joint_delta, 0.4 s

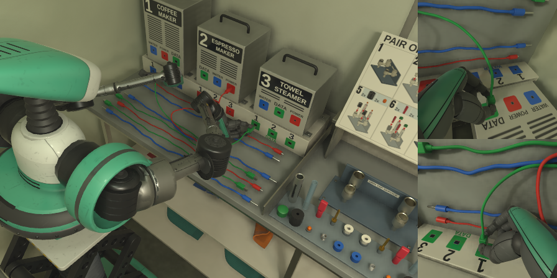R joints 79 16 -92 62 35 -84 -86, 660 -188 41, 74 -65 -16, -19 2 -98, 3, tips 15 34 124, 16 59 126, 6 45 62, -10 43 56, -22 42 51. L joints 61 16 -54 76 -2 -95 -104, 665 208 141, 76 65 1, 0 -2 100, 3, tips 15 -35 124, 16 -60 126, 7 -45 63, -10 -43 56, -22 -42 50. Torso joints 290. Base. Camera -243 -651 983, 58 41 -71, 61 -79 4

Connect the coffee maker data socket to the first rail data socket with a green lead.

R496502509497498515519497t501509498i501491497r500500500l500500500 L495514515513520533489497t502491497i501511496m500500500r500500500l500500500 B500500500
